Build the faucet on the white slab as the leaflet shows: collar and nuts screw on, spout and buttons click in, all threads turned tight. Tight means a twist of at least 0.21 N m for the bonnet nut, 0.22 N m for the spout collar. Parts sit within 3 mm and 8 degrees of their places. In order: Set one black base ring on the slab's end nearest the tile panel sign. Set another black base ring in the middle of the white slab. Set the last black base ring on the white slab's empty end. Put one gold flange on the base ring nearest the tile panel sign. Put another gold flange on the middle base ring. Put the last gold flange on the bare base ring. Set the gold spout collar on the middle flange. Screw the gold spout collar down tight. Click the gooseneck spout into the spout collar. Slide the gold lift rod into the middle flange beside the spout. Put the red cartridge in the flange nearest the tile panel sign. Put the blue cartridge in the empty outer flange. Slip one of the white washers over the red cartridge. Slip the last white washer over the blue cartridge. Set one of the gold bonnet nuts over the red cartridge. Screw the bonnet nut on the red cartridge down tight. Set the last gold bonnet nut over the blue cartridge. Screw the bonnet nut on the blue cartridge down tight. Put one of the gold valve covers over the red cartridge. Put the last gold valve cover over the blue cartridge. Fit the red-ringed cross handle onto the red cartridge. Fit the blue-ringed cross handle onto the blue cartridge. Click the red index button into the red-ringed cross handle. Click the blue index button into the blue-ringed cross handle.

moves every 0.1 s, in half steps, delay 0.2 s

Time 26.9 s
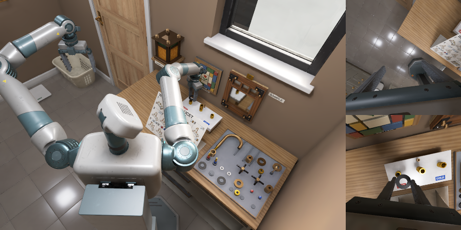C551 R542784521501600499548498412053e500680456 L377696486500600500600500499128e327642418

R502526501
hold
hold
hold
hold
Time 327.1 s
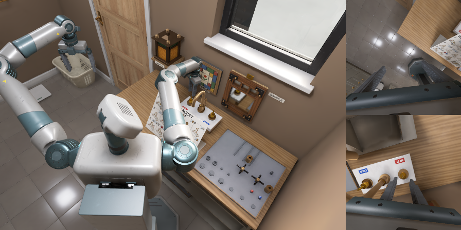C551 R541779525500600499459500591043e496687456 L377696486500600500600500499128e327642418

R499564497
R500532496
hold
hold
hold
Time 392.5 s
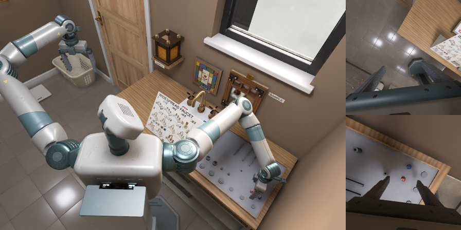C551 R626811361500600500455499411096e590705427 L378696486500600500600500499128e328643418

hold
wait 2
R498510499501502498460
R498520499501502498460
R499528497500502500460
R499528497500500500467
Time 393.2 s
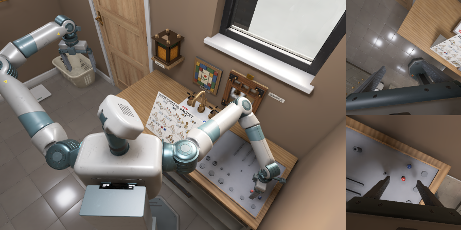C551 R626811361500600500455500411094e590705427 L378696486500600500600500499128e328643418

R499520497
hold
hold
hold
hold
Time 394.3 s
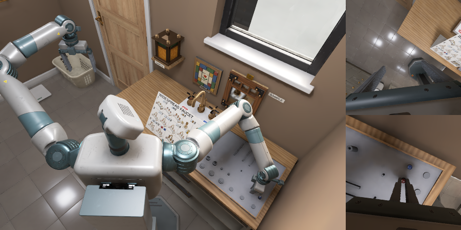C551 R625816361500600500454500411013e591708425 L378696486500600500600500499128e328643418

R487438520500494500500
R472430549498484499500
R455432580500472500500
R441434602500466500500
R436434613500462500500
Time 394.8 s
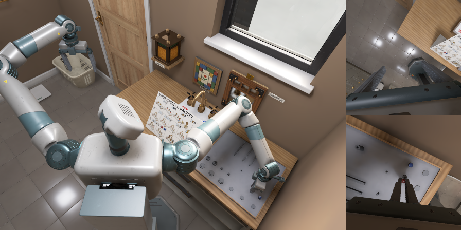C551 R624809364500600500457500410013e588703429 L378696486500600500600500499128e328643418

R434434617500462500500
R434434617500462500500
R434434617502462501500
R436432618502462501500
R436432618502460501500
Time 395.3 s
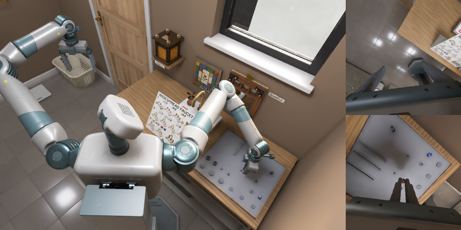C551 R613796386500600500480500402013e566691445 L378696486500600500600500499128e328643418

R435432620500460500500
R435434620500460500500
R435434620500462500500
R436434618502462501500
R436434618502462501500
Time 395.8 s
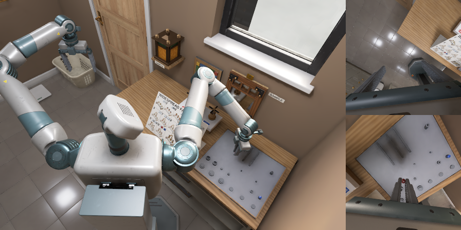C551 R600783409500600500507500400013e539679454 L378696486500600500600500499128e328643418

R436434618502462501500
R438432619500460500500
R438432619500460500500
R436434618500460500500
R436434618501462503500
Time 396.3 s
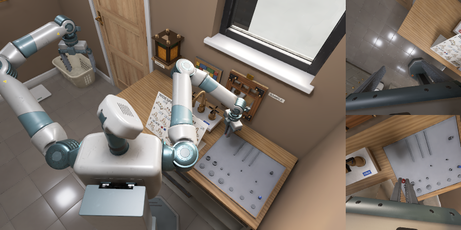C551 R588770433500600500532500405013e514669455 L377696486500600500600500499128e328643418

R436434618501462503500e423470480
R438434619502462501500e433470479
R438434619502462501500e442474480
R438434619502460501500e451478481
R438434619502460501500e460484485
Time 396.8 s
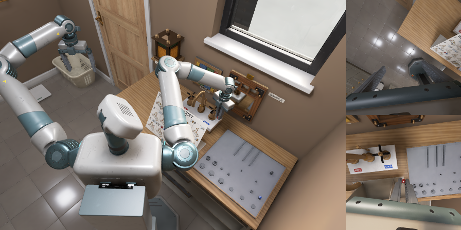C551 R575757457500600499556500417013e496663451 L377696486500600500600500499128e327642418

R438432619502460501500e469484485
R438434619502462501500e479488489
R438436619502462501500e490492494
R435448620502460501500e498500499
R434464624502458501500e510510506
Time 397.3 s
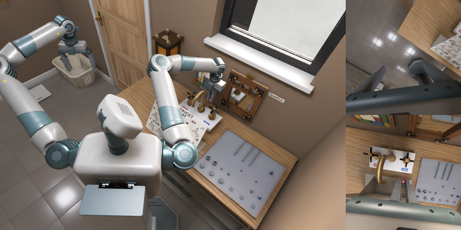C551 R563744481500600500576500435013e487659448 L377696486500600500600500499128e327643418

R434494624502458501500e518526513
R437528621502460501500e525542520
R440562611502464501500
R444586604502466501500
R453604591502470501500
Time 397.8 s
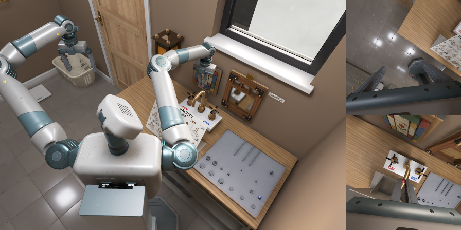C551 R550738506500600499591499459013e488661449 L377696486500600500600500499128e327643418

R463620571502476501500
R475630548503484502500
R487632525
R497614508
R500586500
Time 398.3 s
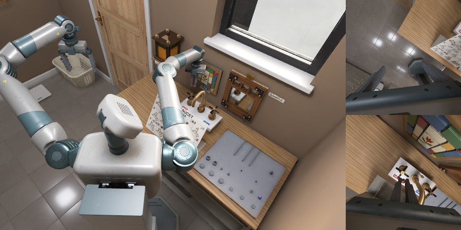C551 R541758524500600499597499477013e494676454 L377696486500600500600500499128e327642418

R502554497
hold
hold
hold
hold
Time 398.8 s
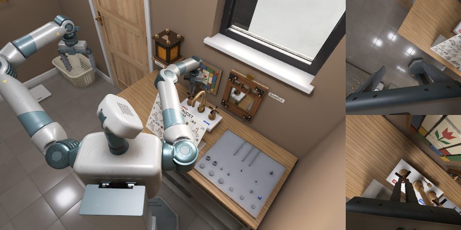C551 R540775525500600500598500478013e495686455 L377696486500600500600500499128e327642418

hold
hold
R505498496
hold
R505500496
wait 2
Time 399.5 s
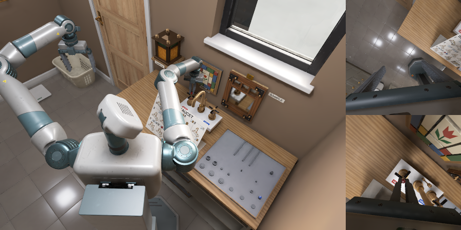C551 R541775525500600500598500478013e495686455 L377696486500600500600500499128e327642418

R502498497
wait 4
R502500497
R502502497
R502506497
R502506497
R502508497
R502508497
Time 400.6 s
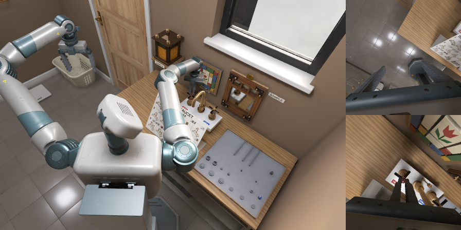C551 R541776525500600500598500478013e495687455 L377696486500600500600500499128e327642418

R502508497
hold
hold
hold
R502512497
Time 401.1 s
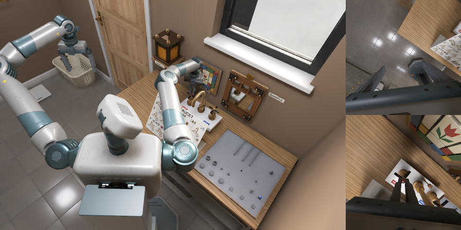C551 R541777525500600500598500478013e496687456 L377696486500600500600500499128e327642418

R502520497
R502526497
R502530497
R504532498
R504530498
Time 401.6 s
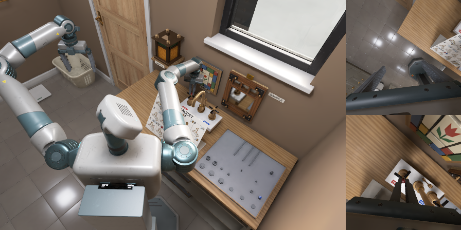C551 R541777525500600500598500478013e496688456 L377696486500600500600500499128e327642418

R504516498
R504504498
R502496497
R502492497
Re504492500
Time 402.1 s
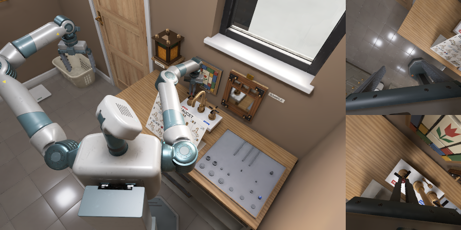C551 R541777525500600500598500478013e496688456 L377696486500600500600500499128e328643418

hold
hold
hold
R502496497
hold
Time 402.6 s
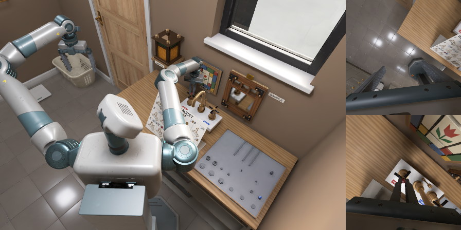C551 R541776525500600500598500478013e496686456 L377696486500600500600500499128e327642418

R502500497
R502504497
R502506497
hold
hold
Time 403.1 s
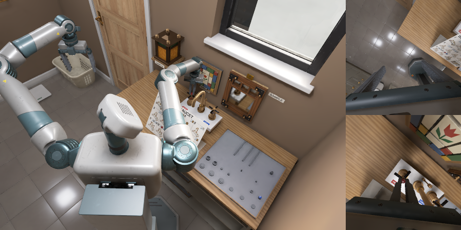C551 R541777525500600500598500478013e496686455 L377696486500600500600500499128e327642418

hold
hold
R502502497500500500517
hold
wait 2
R504482498
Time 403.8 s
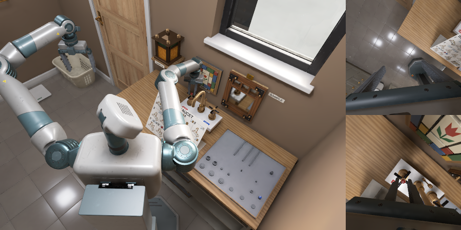C551 R541778525500600500598500478030e496687456 L377696486500600500600500499128e327642418

R504456500
R509422501
R514390497
R523374482500506500500
R537370459500514500500
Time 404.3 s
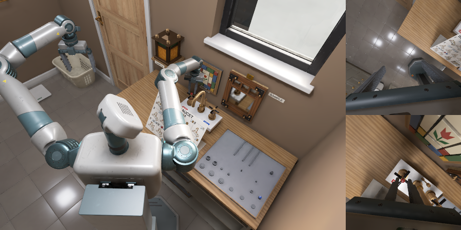C551 R541773525500600500598500478030e496684455 L377696486500600500600500499128e327642418

R548380434500524500500
R557390416500530500500
R561406399499534502500e487428480
R565424388499538502500e488434478
R566450376497540501500e488448481
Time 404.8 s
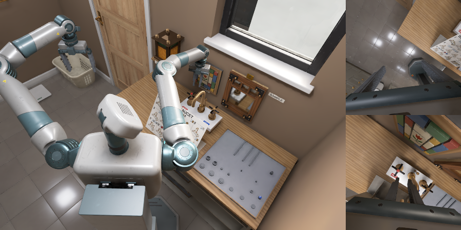C551 R548749517500600501595500469030e493669453 L377696486500600500600500499128e327642418

R564478368497542501500
R563506365498542499500
R563528365498542499500
R563544365498540499500e507506504
R565552369498540499500e518510509
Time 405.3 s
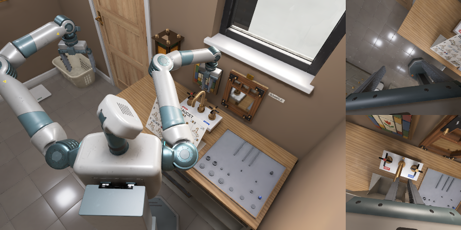C551 R560740494500600501583501445030e489658449 L377696486500600500600500499128e327643418

R564556370497540501500e532512513
R566558371497542501500e542518516
R568558373498542499500e552522518
R569558374498540499500
R569556374498540499500
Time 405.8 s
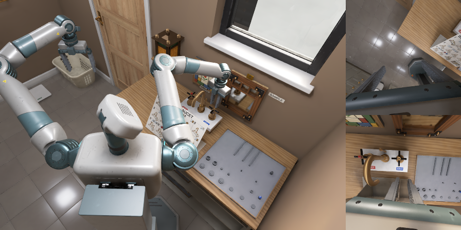C551 R572749469500600501565501424030e493659450 L377696486500600500600500499128e327642418

R571556375498540499500
R568556375498542499500e588530517
R568558375500540500500
R568556375500540500500
R568556375500540500500
